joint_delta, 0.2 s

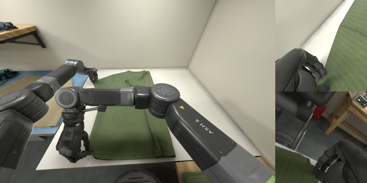R joints 93 -18 -87 73 122 -89 -80, 266 193 52, -4 -4 -100, -99 14 3, 0, tips 16 41 123, 20 56 125, 5 56 125, -12 51 122, -28 53 110. L joints 92 28 -82 37 79 -49 1, 764 307 16, 4 5 -100, -99 16 -3, 17, tips 15 -29 125, 21 -62 125, 4 -60 125, -13 -60 121, -28 -60 109. Torso joints 188. Base. Head -3 35. Camera 159 -2 474, 71 -4 -70, -5 -100 1

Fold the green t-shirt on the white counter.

R500500500499500500500499t501508497i500493498m500497499r500501500l500500500 L497500500500500504499491t500494500i500504500m500504500r500505500l500505500 B500500500 E500500
